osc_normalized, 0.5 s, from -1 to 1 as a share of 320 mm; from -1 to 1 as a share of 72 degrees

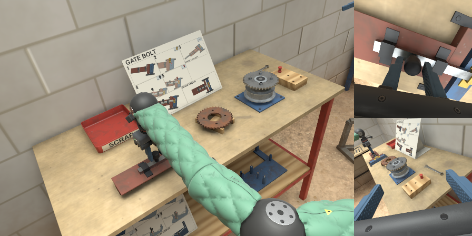R 565 -548 292, 74 62 -27, 62 -78 -8, 110. L 952 411 76, 0 0 -100, -25 -97 0, 35. Base. Camera 423 875 767, 52 -59 -62, -81 -58 -12

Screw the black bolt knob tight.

[0.000, 0.000, 0.000, 0.000, 0.000, 0.000, -1.00, 0.001, 0.000, -0.002, -0.001, 0.000, 0.826, 0.37, 0.000, 0.000, 0.000]
